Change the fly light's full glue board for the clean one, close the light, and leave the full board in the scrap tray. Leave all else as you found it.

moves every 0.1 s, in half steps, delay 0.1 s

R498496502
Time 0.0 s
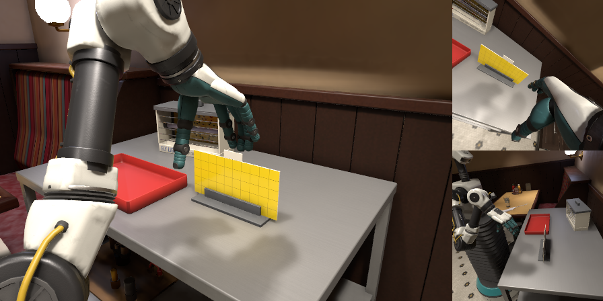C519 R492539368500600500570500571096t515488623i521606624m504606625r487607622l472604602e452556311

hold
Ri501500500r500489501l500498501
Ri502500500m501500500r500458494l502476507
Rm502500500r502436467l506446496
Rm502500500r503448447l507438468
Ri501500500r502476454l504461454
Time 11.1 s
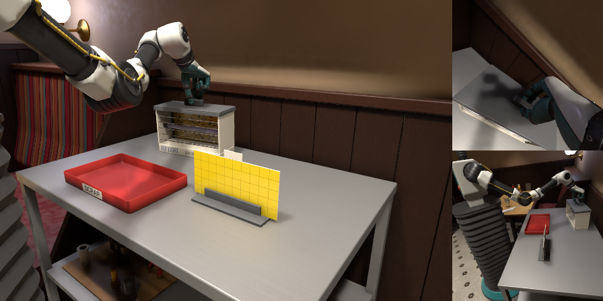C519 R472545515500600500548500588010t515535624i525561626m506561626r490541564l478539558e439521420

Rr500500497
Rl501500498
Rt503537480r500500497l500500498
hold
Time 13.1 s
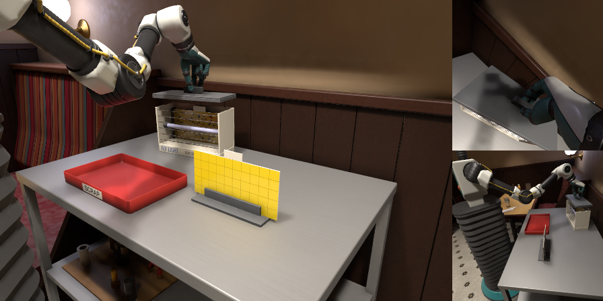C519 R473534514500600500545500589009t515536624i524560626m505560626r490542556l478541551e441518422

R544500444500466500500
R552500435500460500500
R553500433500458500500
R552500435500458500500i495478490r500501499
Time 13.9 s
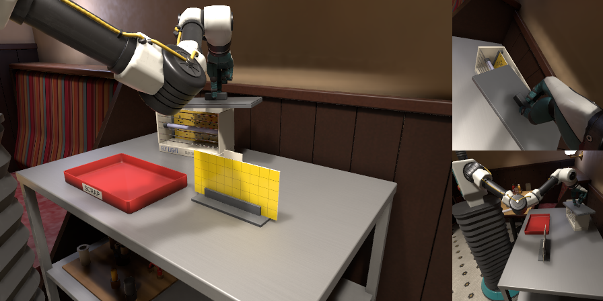C519 R492537491501600500495500600008t519536624i515561626m504556625r490543556l478541551e474515396

R552502435500460502500
R549504439500460502500t497536481
R547514442500462502500i493481492m503482490
R536540452502470500500i492486494
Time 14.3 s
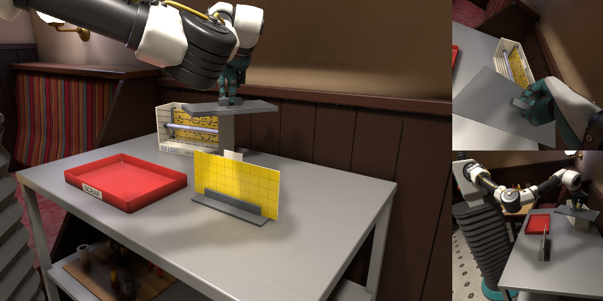C519 R503538479500600500468500595009t514532625i529554624m501558625r490543556l478541551e487502383

R528570463500478500500
R518596473500484500500t506540479i496485493m496485493
R512610480500486502500
R510612484500490500500t513538481i496488494m494481491
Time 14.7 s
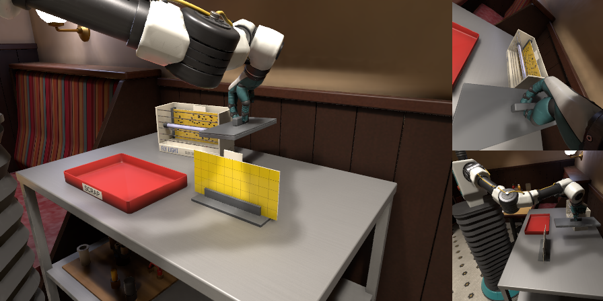C519 R509554472500600500454500589007t506536623i525553624m510562626r490543556l478541551e488501380

R507606485500492500500t515536482i496487494m496477488
R502592488500494498500
R499576494t514537482i497483492m501476487
R496556497t509538481i495480491
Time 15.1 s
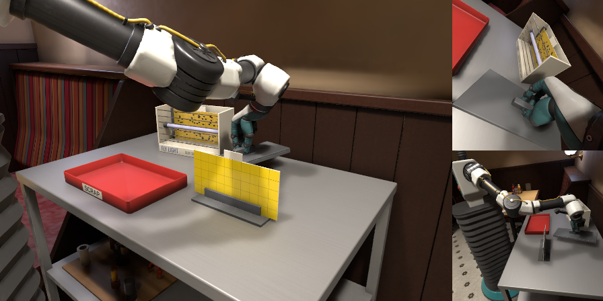C519 R510575470499600500449499586009t513534624i525559626m500558625r490543556l478541551e481511385

R496540497t505530487i495484493m504485492
R496520497t501511497i498495499m499494498
R498506498t499499500i502501500m497501500
Rt499497500i502503500m497503500
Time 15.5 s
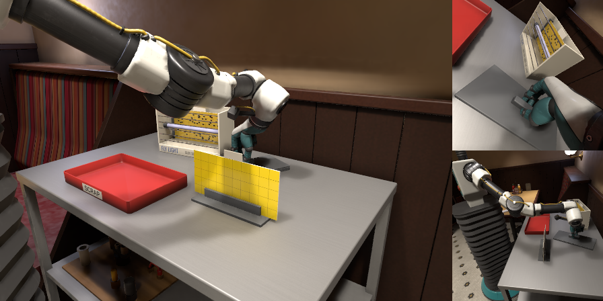C519 R510582470500600500449499586011t514533625i523559626m503558625r490543556l478541551e477515390

Rt499496500i501505500m498505500
Rt500492499i501510499m500512500r500498504l500499504
Rt501494499i500508499m502509500r500499504l500499503
R496494497t501497499i499504499m503504500r500498507l501498506
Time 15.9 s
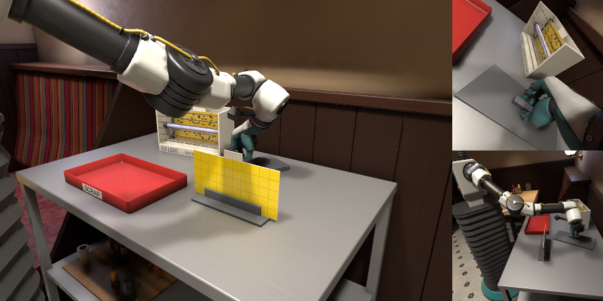C519 R511583470500600500449500586025t514527624i525567626m501567625r490542558l478541553e477515390

Rt501500500i499500500m503499500l501500503
Rm503498500r500500504l500500503
R496492497r500500502l500500502
R496482497m502500500r500500502
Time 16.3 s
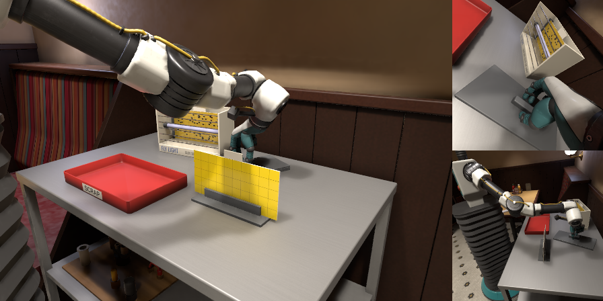C519 R510582470500600500449500586028t515525624i524568625m505568625r490541563l478540557e477515390

R496470497
R496458497r500500502l501500501
R496452497
R496458497
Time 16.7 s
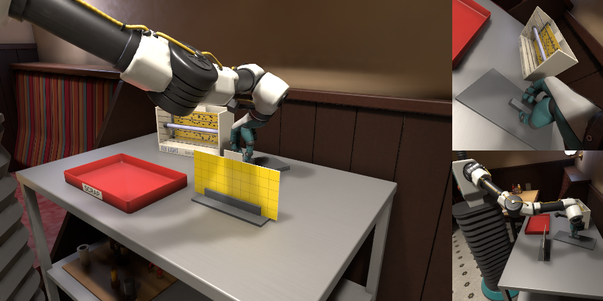C519 R511577470500600500449500586027t515525624i524568625m506568625r490541565l478540559e479513387

R496468497l500499501
R496482497r500499500
hold
hold
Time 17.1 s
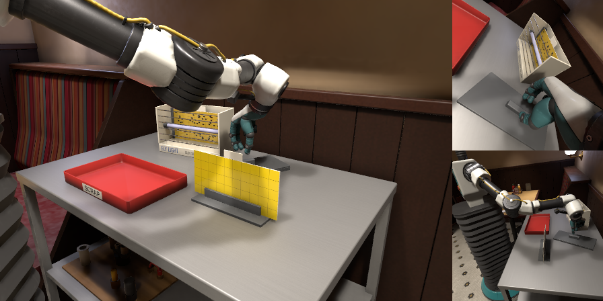C519 R510572470500600500449500586027t515525624i524568625m506568625r490540566l478539560e482511385

hold
Rt500499501i500501501
Rt500491502i499511502m499493496
Rt500478502i496524502m499479477
Rt500469499i494532498m499477461
Rt500471497i494526496m502487460
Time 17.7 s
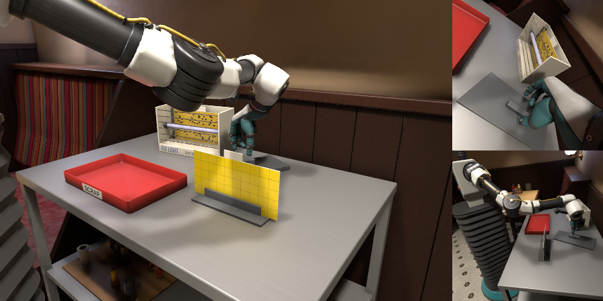C519 R510572470500600500449500586042t515512626i522585628m503552611r490540566l478539560e482511385

Ri495515496m502496472
Rm500499488
Rm500499494
hold
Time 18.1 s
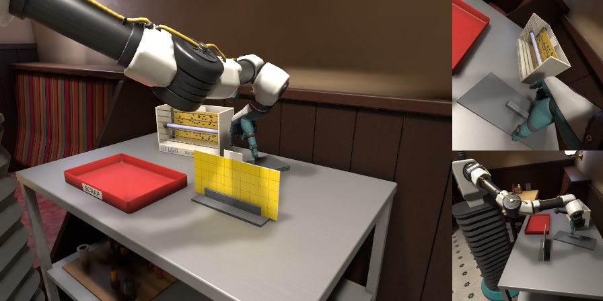C519 R510572470500600500449500586071t515488623i516606624m506544576r490540566l478539560e482511385

hold
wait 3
R496476499503496496500t500505501i499490502
R493452503507492493500t500511501i499482502
R491418506513488486500t501515501
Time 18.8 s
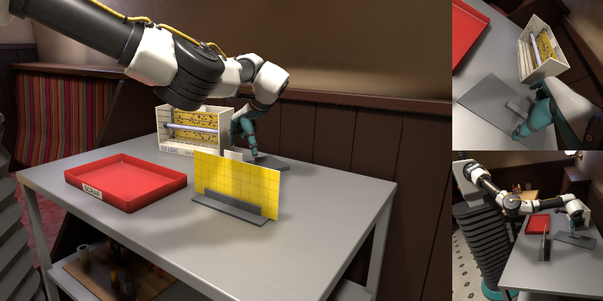C519 R510570471501600501448499585066t515491624i515601625m506544574r490540566l478539560e482511384

R486398507517484485500t500513500i500489500
R481388510520480484500t500510500i500496500
R476394517520480484500i501497500
R466416536518480481500t501510500i501492500r500500499l501501499
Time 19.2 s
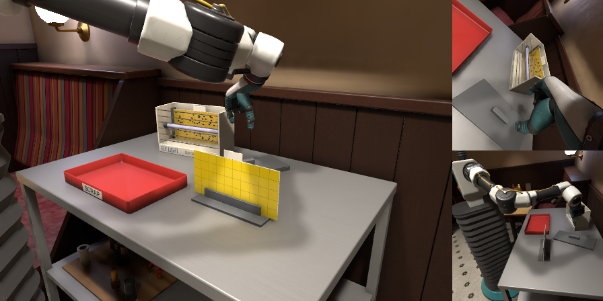C519 R508551473511599514438496579044t515506624i515586626m506544574r490540566l478539560e490499376

R454442556518482481500t500501500i501500500r500501500l501500500
R439470575520480482500i500501500
R431488588520480482500
R427496595520480482500
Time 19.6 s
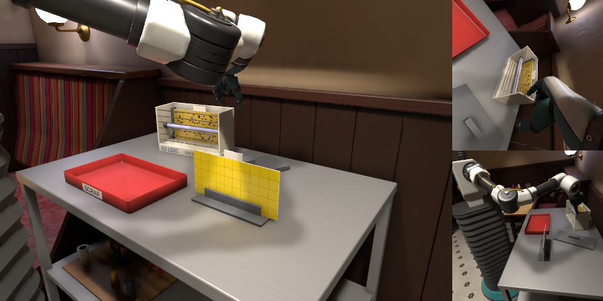C519 R500541485520594528428495569040t515509624i516585626m506544574r490541566l479539560e489500379

R427496597520480482500
R427494595522480480500
R428494591522480480500
R433496586520480482500
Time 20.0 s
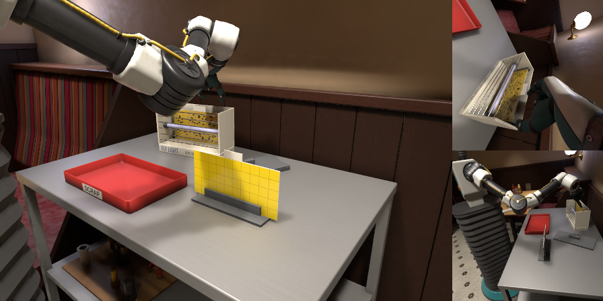C519 R486541505527586544418496558041t515508624i515585626m506544574r490541566l479539560e473515396

R441496576518482483500
R456496556513488486500
R470496535510492492500
R487494516
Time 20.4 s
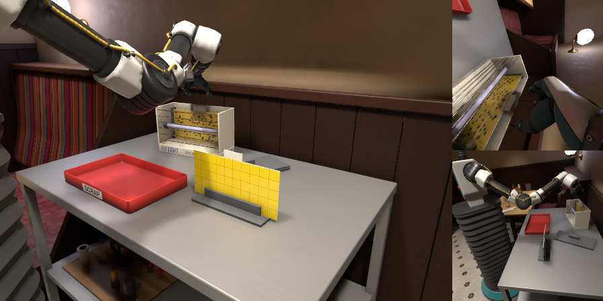C519 R476540520530578555412499548041t515508624i515585626m506544574r490541566l479539560e459518410

R495494505
R498496498
hold
hold
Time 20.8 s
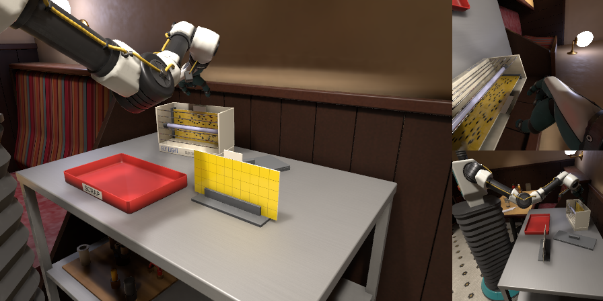C519 R475540522529577557412499547041t515508624i515585626m506544574r490541566l479539560e457518412

R498510498
R500526498
R500544498
R500546498
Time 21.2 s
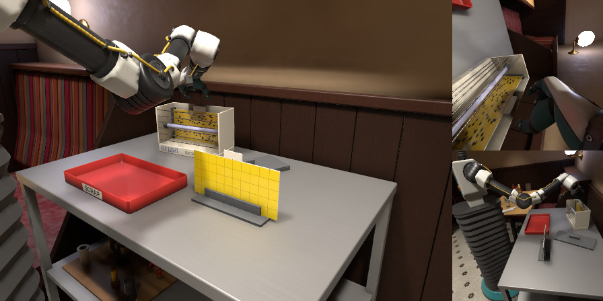C519 R475544522529577557412499547041t515508624i515585626m506544574r490541566l479539560e456519412

R498540498
R498526498
R496512497
hold
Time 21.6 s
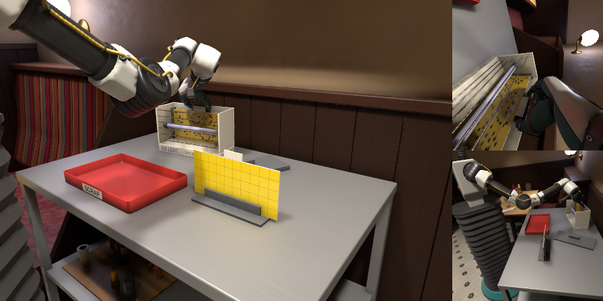C519 R475552522529577557412499547041t515508624i515585626m506544574r490541566l479539560e455520411

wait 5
R498494498
Rt500505500i500496500
hold
R499496496i500496500
Rt500504500i499495500
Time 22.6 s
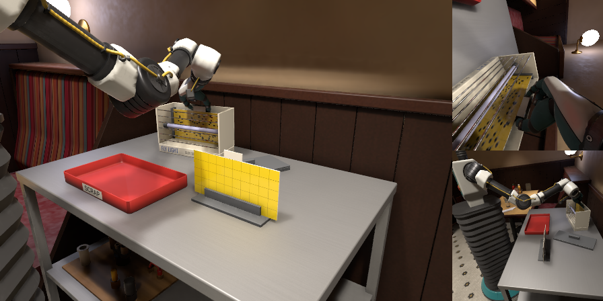C519 R475552522529577557412499547036t515512624i515582626m506544574r490541566l479539560e455520411

hold
Rt500503500i500495500
Rt500504500i500494500
Rt500501500i500498500
Rt501504499i501496499m500500498r500500498l500501498
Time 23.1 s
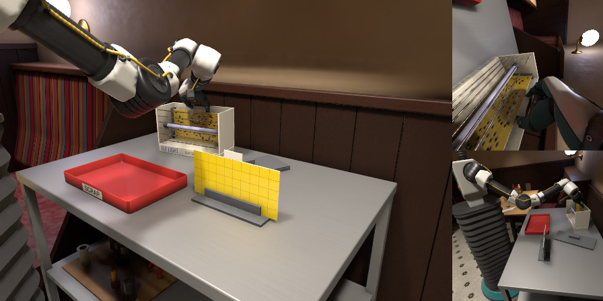C519 R476552522529577557412499547030t515515624i515577626m506544574r490541566l479539560e455520411

Rm500500497r500500497l500500498
Rt501506499i501495499m500500497l500500497
Rt500505500m500500497r500500497l500500498
Ri500495500m500500497l500501498
Rr500501498
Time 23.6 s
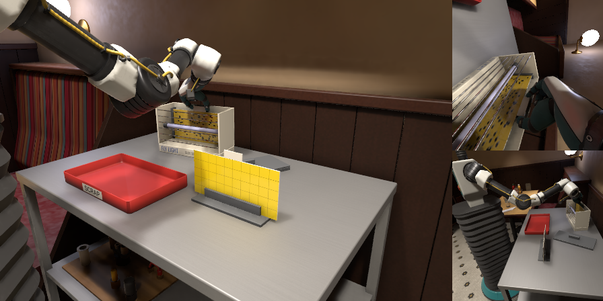C519 R476552522529577557412499547030t515515624i515577625m506544570r490541563l479539557e455520411

R498484498
R498466498
R498438498
R496412497
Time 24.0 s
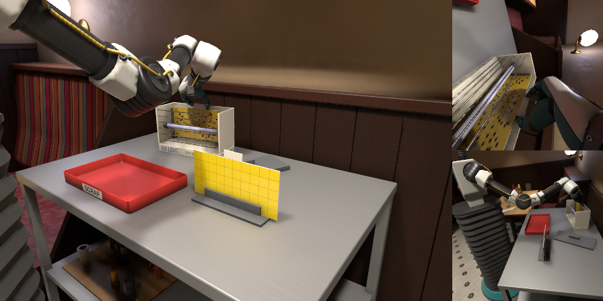C519 R476549522529577557412499547030t515515624i515577626m506544568r490541561l478540556e456520411

R496388497
R496380497
R497382495
R495392495
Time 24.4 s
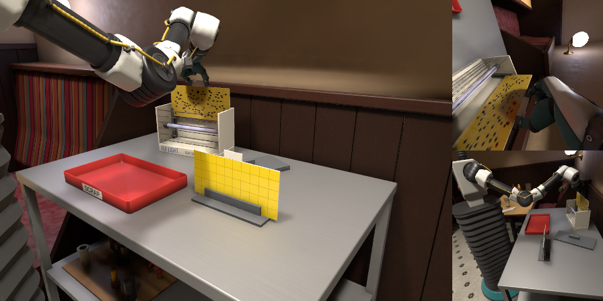C519 R475528522529577557412499547030t515515624i515577626m506544568r490541561l478540556e458515413

R485412485496500501500
R468444469493498503500
R447470450489496504500
R430490432487496505500
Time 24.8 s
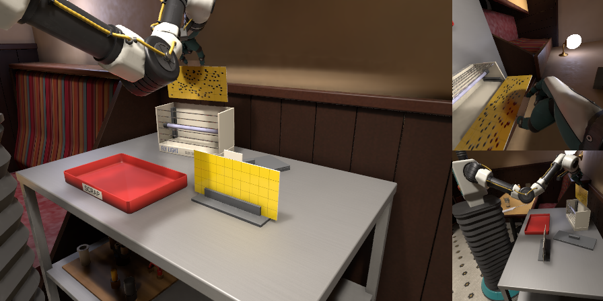C519 R472513518528578555412499547030t515515624i515577626m506544568r490541561l478540556e459510416

R420498422484496507500
R415504417484496509500
R413506419481496510500
R414510421482496509500
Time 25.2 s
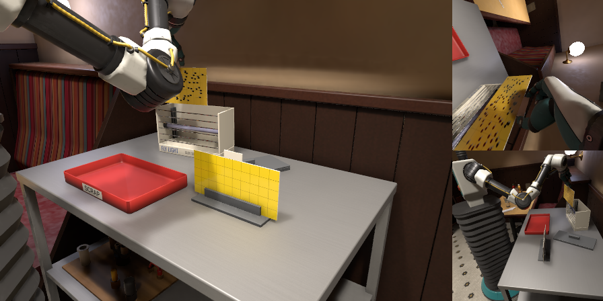C519 R456514503523585548410499544030t515515624i515577626m506544568r490541561l478540556e462517409

R419526426482494509500
R428550434481494510500
R438574444481494510500
R449590453482496509500
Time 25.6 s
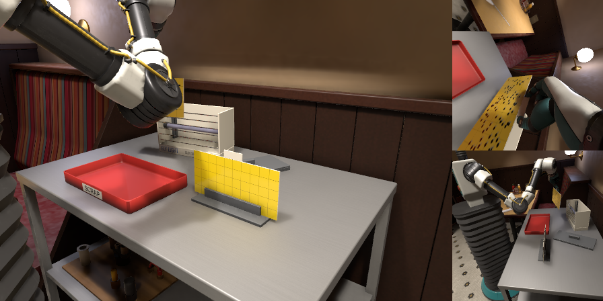C519 R441521489517591538409499542030t515515624i515577626m506544568r490541561l478540556e462523402

R456592458482496509500
R461586463484496507500
R467568471489496506500
R476548479491498504500
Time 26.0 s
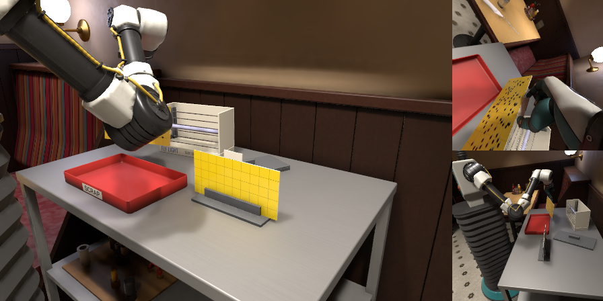C519 R433539481511596528408499539030t515515624i515577626m506544568r490541561l478540556e458532394

R484526487
R491510494498500502500
R496502497
hold
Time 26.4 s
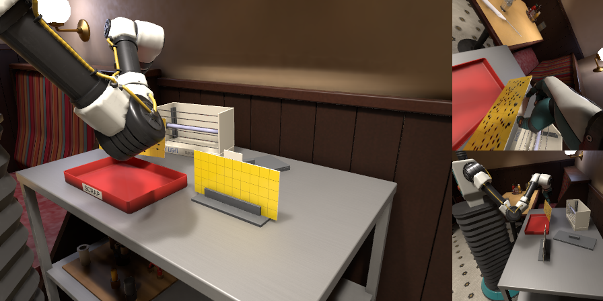C519 R430545479509597525408499539030t515515624i515577626m506544568r490541561l478540556e455535391

hold
hold
B497506494
B493516484
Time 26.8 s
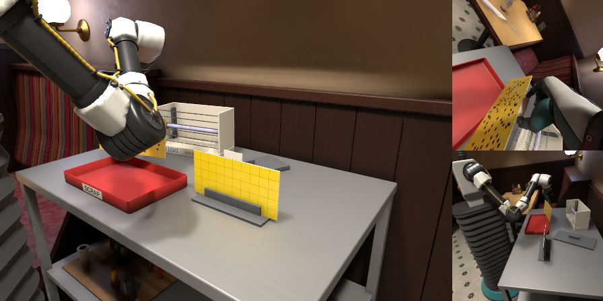C519 R431545479509597525408499539030t515515624i515577626m506544568r490541561l478540556e455535391

B488528473
B483538464
B480545457
B479549452
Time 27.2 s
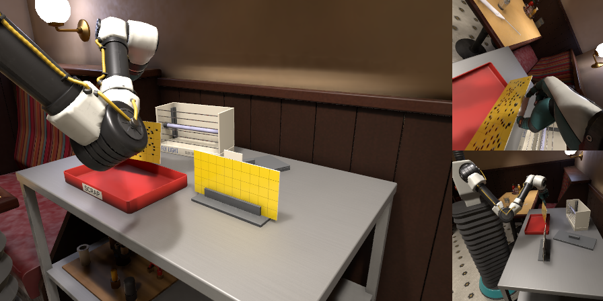C519 R429545467511597524411499546030t515515624i515577626m506544568r490541561l478540556e447535380

B479550451
B480547453
B483541460
B486534467
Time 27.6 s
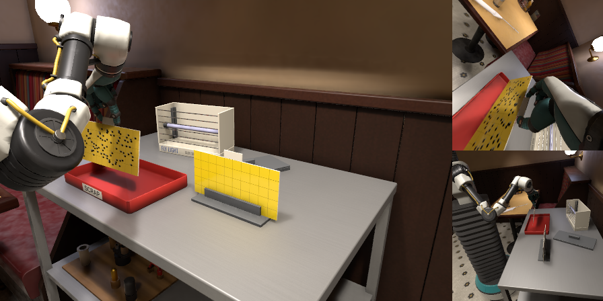C519 R423544448514596523418499558030t515515624i515577626m506544568r490541561l478540556e431535360

B490523477
B495511488
hold
hold
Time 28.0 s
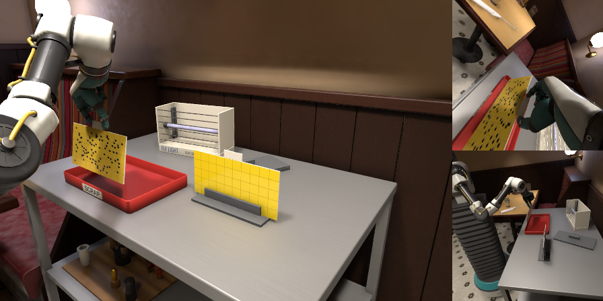C519 R421544441516596522422499562030t515515624i515577626m506544568r490541561l478540556e422535349

hold
hold
hold
hold
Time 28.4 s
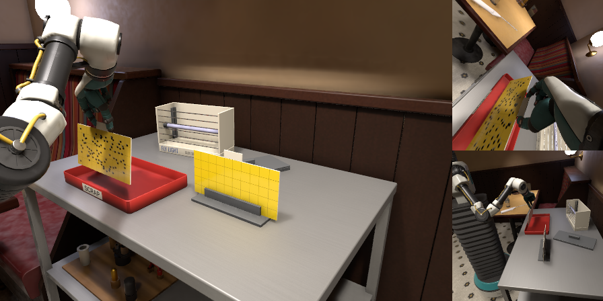C519 R422545442515597521422498562030t515515624i515577626m506544568r490541561l478540556e422535350

hold
hold
hold
hold
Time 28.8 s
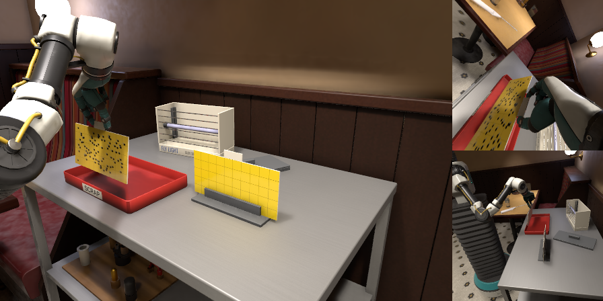C519 R421545441515596521422499562030t515515624i515577626m506544568r490541561l478540556e422535350

R498514500
R498534502
R500556502
R503562505
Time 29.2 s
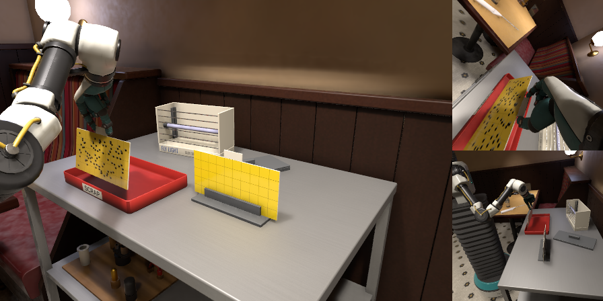C519 R422549442515597521422499562030t515515624i515577626m506544568r490541561l478540556e421536349

R513558515
R524544532
R533536546
R540538555t502505500r500500499l500500499
